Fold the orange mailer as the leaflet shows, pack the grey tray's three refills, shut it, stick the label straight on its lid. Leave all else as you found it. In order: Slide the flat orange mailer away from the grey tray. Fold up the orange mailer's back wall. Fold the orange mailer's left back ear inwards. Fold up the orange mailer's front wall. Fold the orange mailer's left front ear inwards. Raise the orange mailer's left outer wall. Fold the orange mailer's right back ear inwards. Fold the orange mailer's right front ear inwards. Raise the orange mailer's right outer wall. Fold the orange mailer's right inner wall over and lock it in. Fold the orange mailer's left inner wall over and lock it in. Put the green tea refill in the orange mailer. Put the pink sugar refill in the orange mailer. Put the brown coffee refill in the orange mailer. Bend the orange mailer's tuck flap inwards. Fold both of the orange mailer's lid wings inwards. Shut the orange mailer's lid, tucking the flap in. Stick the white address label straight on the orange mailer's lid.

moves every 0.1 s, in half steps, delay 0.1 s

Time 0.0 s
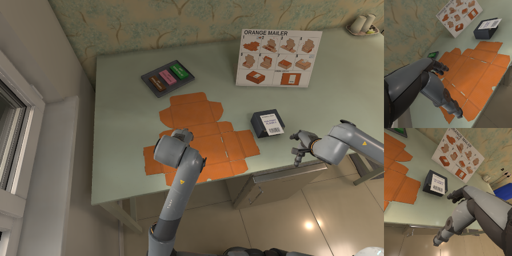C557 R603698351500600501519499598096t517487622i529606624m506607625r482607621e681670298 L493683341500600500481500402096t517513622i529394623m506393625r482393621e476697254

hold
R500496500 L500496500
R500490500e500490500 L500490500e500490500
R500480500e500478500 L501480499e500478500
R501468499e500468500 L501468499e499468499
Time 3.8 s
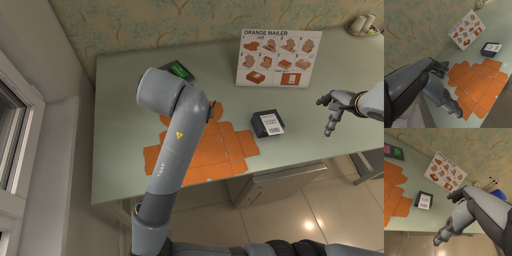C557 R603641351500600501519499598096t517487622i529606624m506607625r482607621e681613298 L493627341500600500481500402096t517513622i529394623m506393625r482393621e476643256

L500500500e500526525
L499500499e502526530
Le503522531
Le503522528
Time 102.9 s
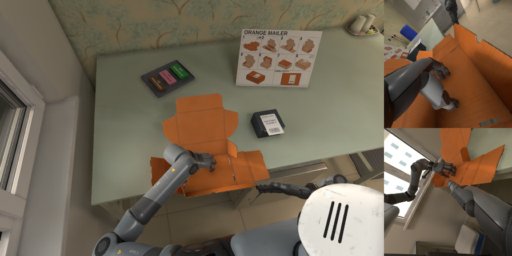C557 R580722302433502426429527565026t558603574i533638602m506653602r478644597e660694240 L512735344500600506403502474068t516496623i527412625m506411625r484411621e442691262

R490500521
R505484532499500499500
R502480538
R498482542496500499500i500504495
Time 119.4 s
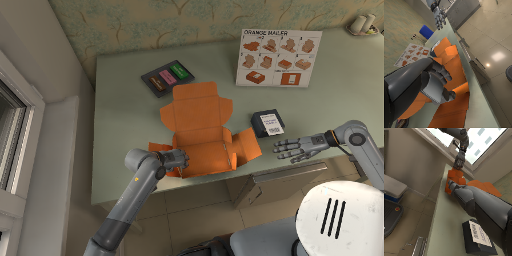C557 R607708348485599500401485500027t558603574i533640600m506653601r478644597e671691274 L486712337504598518409511461028t517475623i526431625m506431624r485431621e433673238

Ri500499500 L506528508
Ri500503496 L503540508t500497500i500504499m500502500r500503500
L500540508t500495500i499506499m500504500r500505500
L500532508i499505500m500504500
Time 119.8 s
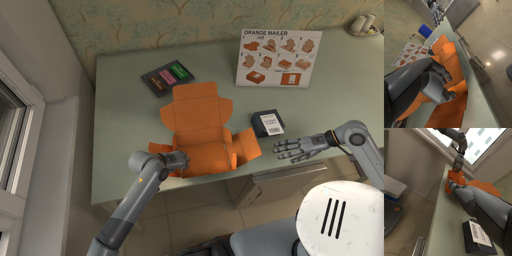C557 R607708348485599500401485500027t558603574i533639601m506653601r478644597e671691274 L487719339503598519408510461024t517473623i525434624m506432624r486433621e434676239

L499526507t500496500i500504500m500504500r500505500
L502524507t500497500i500504500m500504500r500505500
Ri500499500 L500516506t500497500i500505500m500504500r500505500
Ri500503496 Lt500497500m500505500r500505500
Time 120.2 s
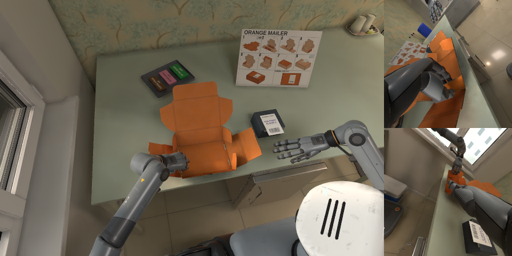C557 R607708348485599500401485500027t558603574i533639601m506653601r478644597e671691274 L487724340503598519408510461014t517469623i525439624m506437624r486439621e435678240

Lt500496500i500504500m500505500r500505500
Lt500496500i500505500m500505500r500505500
Lt500496500i500505500m500505500r500505500
Ri500499500 Lt500496500i500505500m500505500r500505500
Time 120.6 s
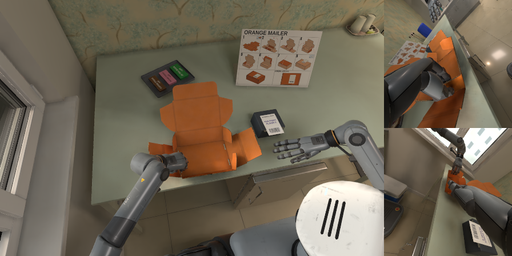C557 R607708348485599500401485500027t558603574i533640600m506653601r478644597e671691274 L486724340503598519408510461004t517465623i524445625m506443624r487445621e435678240

Lt500496500i500504500m500505500
L501500501499502499500t500499500i500501500m500500499r500504500
Ri501505494 L502502510487506499500t501487495i499507497m500502498
L502504518475512500500t503475488i499514493m500505496r500504498
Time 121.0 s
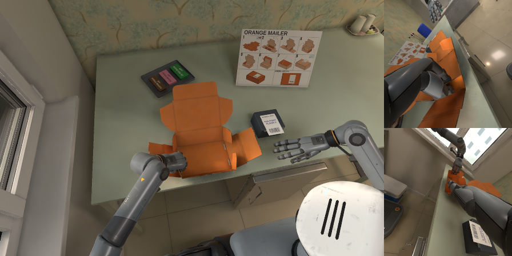C557 R607708348485599500401485500026t558603574i533637603m506653601r478644597e671691274 L487724341504599515408509463000t517463624i524447625m506446624r487449622e435679243

L502506524469514500500t505467483i499518490m500508496r500506497
L503506525469516500500
L503506523470516499500t505470485i498519491r500504498
Ri500499500 L503506520469516498500
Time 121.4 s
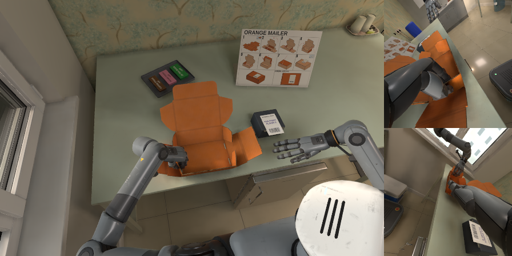C557 R607708348485599500401485500027t558603574i533640600m506653601r478644597e671691274 L487725345504600492404502472000t517461622i524447624m506448623r487450621e436681260

Ri500503496 L503508520470516496500
L504510518473514496500
L503510511482508499500
L501508504492504500500
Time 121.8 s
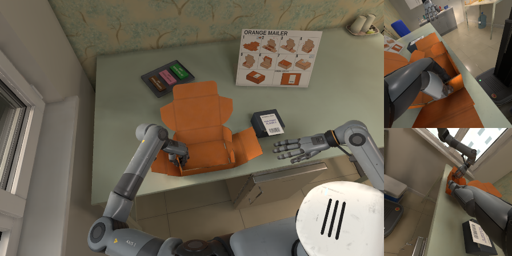C557 R607708348485599500401485500027t558603574i533640600m506653601r478644597e671691274 L488727348505596473402500482000t517461623i524447624m506448623r487450620e440682274

Ri500499500
Ri500503496
hold
hold
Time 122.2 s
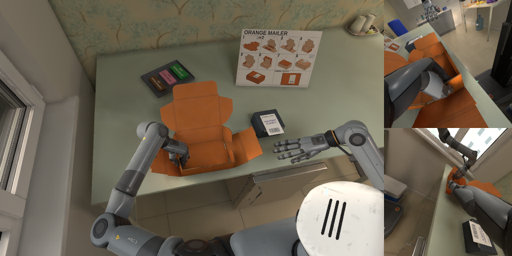C557 R607708348485599500401485500027t558603574i533639601m506653601r478644597e671691274 L488727348505596472402500483000t517461623i524447624m506448623r487450620e440682275

Rt501500500i500503497
Rt511492504i500498502m500498502
R500500500t523467520i498487512m500488510r501495506
Rt514438538i497479517m500473518r502486512
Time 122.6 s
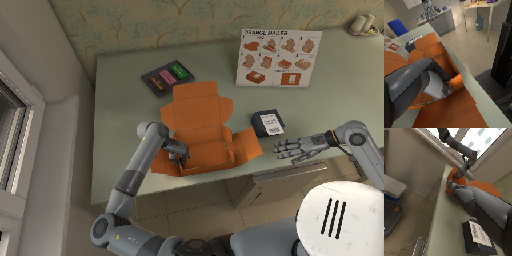C557 R607708348485599500401485500032t569595579i533637603m506649605r478643598e671691274 L488727348505596472402500483000t517461623i524447624m506448623r487450620e440682275

Rt480415545i497472519m500469517r503473520
Rt445416532i498481512m500471513r503471517
Rt445442512i498486507m500480506r502479511
Rt467468499i499493503m500488503r501488505
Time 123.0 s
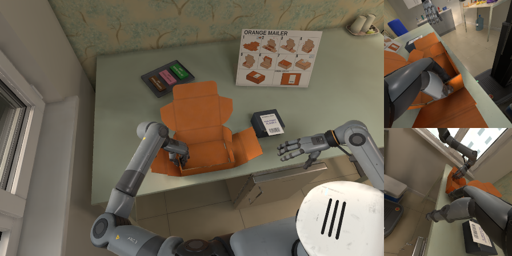C557 R607708348485599500401485500094t533501625i529609622m506613624r481612619e671691274 L488727348505596472402500483000t517461623i524447624m506448623r487450620e440682275

Rt487486497m500494501
Rt493494498
hold
Rt497502501i500499501m500498500r500498500
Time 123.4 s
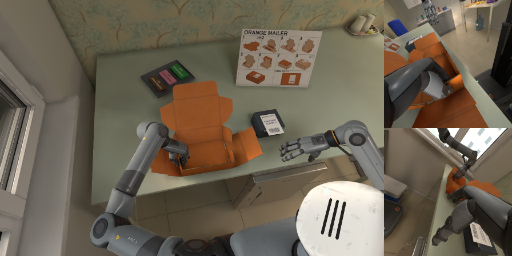C557 R607708348485599500401485500096t518486622i529606624m506607625r482608621e671691274 L488727348505596472402500483000t517461623i524447624m506448623r487450620e440682274

R492498514503500508500t499507502i499493501m500493500r501493500
R481496531506498523500t500512502i499489501m500488500r501488500
R474496541507496532500t500511501i499487500m500488500r501489500
R471496544509496537500t500512500i499488500m500489500r501489500
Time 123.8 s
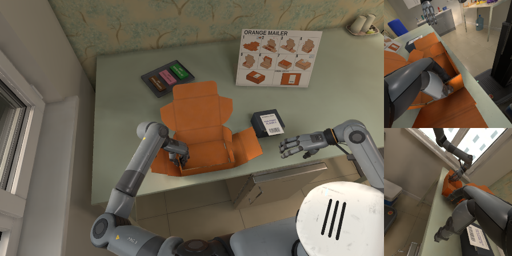C557 R603707354471596503404471498081t517498624i528594625m506596625r483596621e668695277 L488727348505596472402500483000t517461623i524447624m506448623r487450620e440682275

R469496546510496535500t500510500i499488500m500488500r501489500
R469498546509498534500t500511500i499495500m500488500r501489500
R468504544509498534500t500505500i500495500m500495500r500496500
R468510544509498534500t500504500i500497500m500496500r500495500
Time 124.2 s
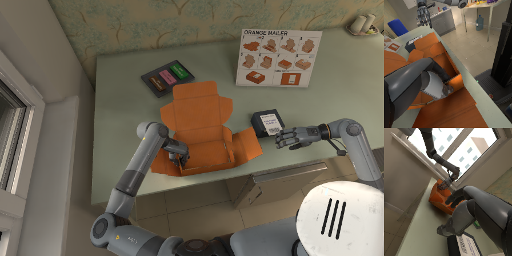C557 R596706363448585507415448493058t517509624i527584625m506583625r484584621e661702282 L488727348505596472402500483000t517461623i524447624m506448623r487450620e440682274

R469526540508496535500t500503500
R474546533509496534500t500504500i500498500m500497500
R476566524507498527500t500499500i500499500m500499500r500499500
R482578519504500516500t500502500i500498500m500499500
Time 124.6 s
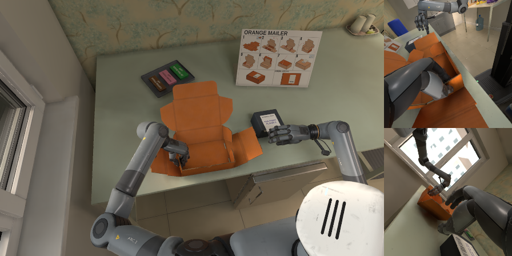C557 R590715371429569510430430488053t517512624i527581625m506581625r484581621e651710286 L488727348505596472402500483000t517461623i524447624m506448623r487450620e440682274

R489562511502500507500t499500500i500499500
R494528503t500501500i500501500
Ri500501500
hold
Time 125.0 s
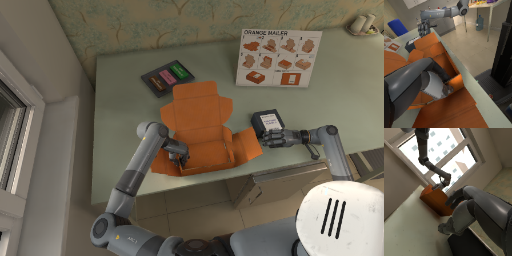C557 R588723372426567510432427487052t517512624i527581625m506581625r484581621e647712287 L488727348505596472402500483000t517461623i524447624m506448623r487450620e440682274

hold
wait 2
R499500501
R489506503
R473514505
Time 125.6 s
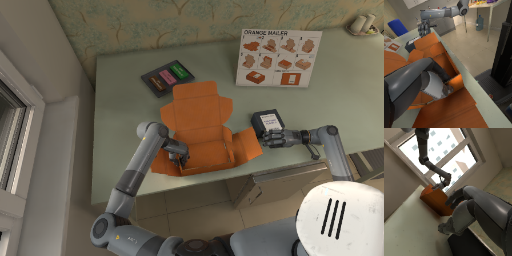C557 R588723372427567510432428487052t517513624i527581625m506581625r484581621e647712287 L488727348505596472402500483000t517461623i524447624m506448623r487450620e440682275

R462518505
R459518505
R469508503501502501500 Li498520490
R480494500503504503500t500499500i500501500m500501500r500501500
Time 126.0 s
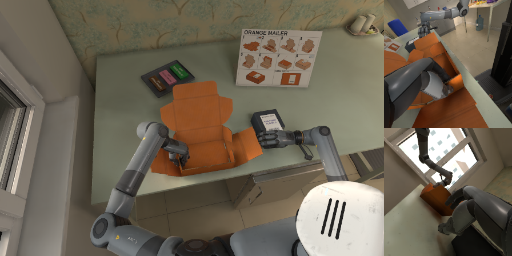C557 R580726373426567510432428487052t517513624i527581625m506581625r484581621e644714288 L488727348505596472402500483000t517461623i524447624m506448623r487450620e440682274

R483480497503504506500t500498500i500502500m500502500
R477470497504506510500t500499500i500501500
R469470498504506513500t500497500i500503500m500503500r500503500
R463472498503508514500t500499500i500501500m500501500r500501500
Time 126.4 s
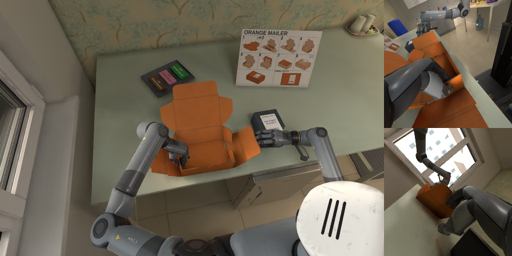C557 R576722373423563515436424488054t517511624i527582625m506582625r484582621e642716285 L488727348505596472402500483000t517461623i524447624m506448623r487450620e440682274

R460474498502506513500t500496500i500504500m500504500r500504500
R460476498502504513500t500499500i500501500m500501500r500501500
R458480498500504514500t500496500i500504500m500505500r500504500
R455484498500504514500t500498500i500501500m500503500r500501500
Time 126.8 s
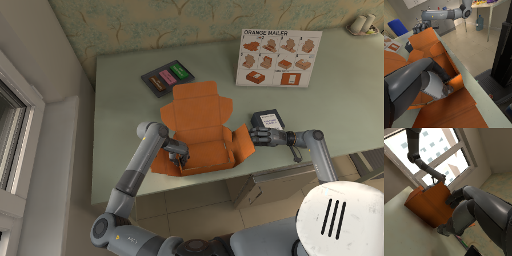C557 R567716373418555519443419489060t517509624i527585625m506584625r484585621e637718283 L488727348505596472402500483000t517461623i524447624m506448623r487450620e440682275

R453488496500504511500t500495500i500504500m500507500r500504500
R450492496500502511500t500498500i500502500m500502500r500501500
R450496494499502513500t500496500i501507500m500504500r500504500e474508495
R450500494500504514500m500502500e473508490
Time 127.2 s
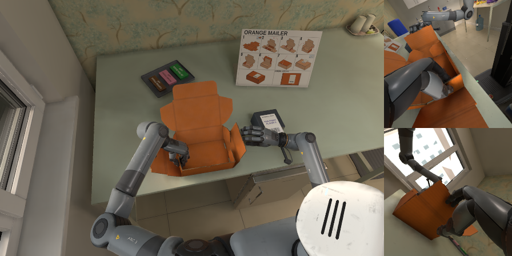C557 R557713372414547520451414491067t517505624i527587625m506590625r484588621e631720282 L488727348505596472402500483000t517461623i524447624m506448623r487450620e440682274

R455506492i501506500
R460510492
R465508493500500500500
R465504493i500502499
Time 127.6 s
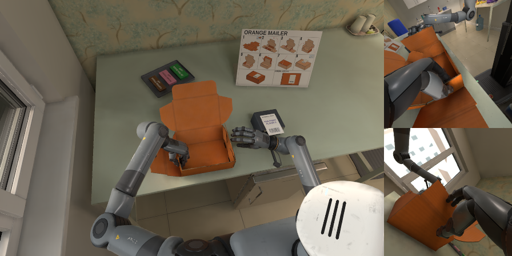C557 R548715370412542521455411491073t517503624i528593625m506592625r483591621e627721281 L488727348505596472402500483000t517461623i524447624m506448623r487450620e440682274

R467502496500498494500i500501499
R472502500501496487500
R477504503500492477500i500499500
R479508502497490472500
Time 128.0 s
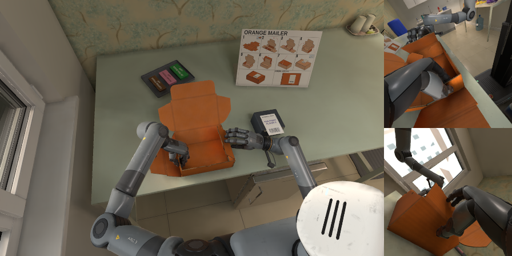C557 R542715370414547520451414490074t517503624i528594624m506592625r483591621e627721285 L488727348505596472402500483000t517461623i524448624m506448623r487449621e440682274

R480510503497488469500
R479510505495486468500i500498501
R484508504497490475500
hold
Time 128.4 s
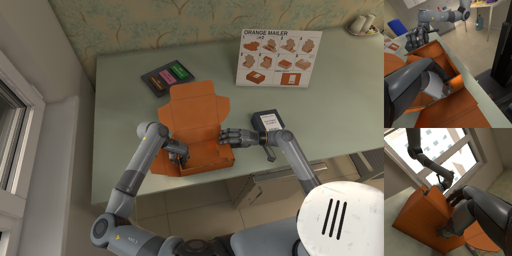C557 R538717370425565511434426487073t517503624i528593625m506592625r483591621e631718295 L488727348505596472402500483000t517461623i524448624m506448623r487449621e440682274

Ri500497500
hold
Lt504473488i499518491m500506498r500503499
Ri500497500 Lt502487496i499508497m500503499r500501499
Ri500496500 Lt500501500i500499500m500500499r500499500
Lm500499500
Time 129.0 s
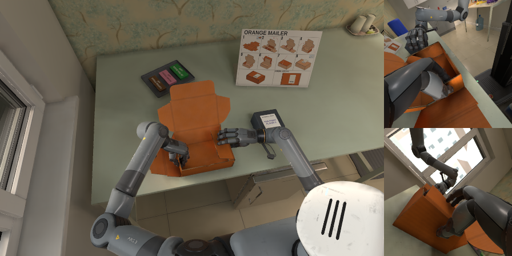C557 R538718370427567510432428487073t517503624i528593624m506592625r483591621e631717295 L488727348505596472402500483000t517462623i524447624m506448623r487449620e440682274

Lt500501500i500498500m500498500r500498500
Lt500501500i500498500m500497500r500497500
Ri500496501 Lt500503500i500496500m500495500r500496500
Lt500510500i501488500m500489501r499489500
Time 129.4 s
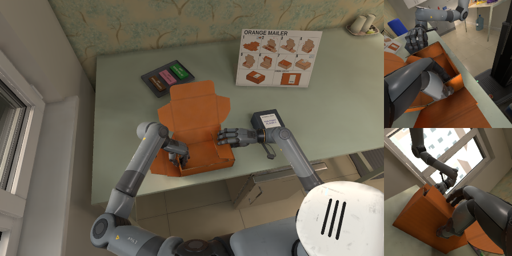C557 R538718370427567510432428487073t517503624i528592624m506592625r483591621e631718295 L488727348505596472402500482003t517464623i524445625m506445623r487447620e440682274

Ri500495501 Lt500511500m500489501r499491500
Lt500507500r499491500
L499500501m500496501r499493500
hold
